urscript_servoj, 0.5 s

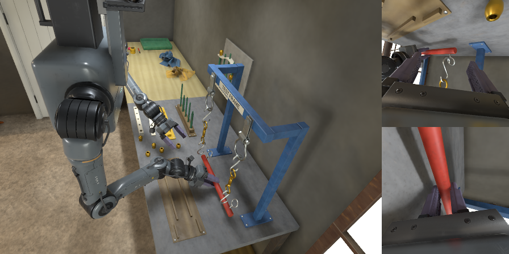R joints -5 5 -43 93 43 -24 88, 497 -70 50, 89 -2 -46, 46 10 88, 23. L joints -20 57 -42 131 11 -27 30, 335 144 115, 67 -47 -57, 57 82 0, 94. Torso joints 503. Base. Camera 238 -751 941, 13 77 -63, 99 -9 9
servoj([-0.0920, 0.0940, -0.7504, 1.6177, 0.7471, -0.4209, 1.5293]) # right
rq_move(192) # right
servoj([-0.3404, 1.0031, -0.7330, 2.2823, 0.1899, -0.4685, 0.5182]) # left
rq_move(0) # left
set_torso([0.503])
set_base([0.000, 0.000, 0.0000])

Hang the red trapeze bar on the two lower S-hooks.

servoj([-0.1059, 0.0673, -0.7873, 1.4537, 0.7754, -0.0127, 1.6814]) # right
rq_move(255) # right
servoj([-0.3405, 1.0025, -0.7329, 2.2810, 0.1903, -0.4659, 0.5190]) # left
set_base([0.000, 0.000, 0.0001])
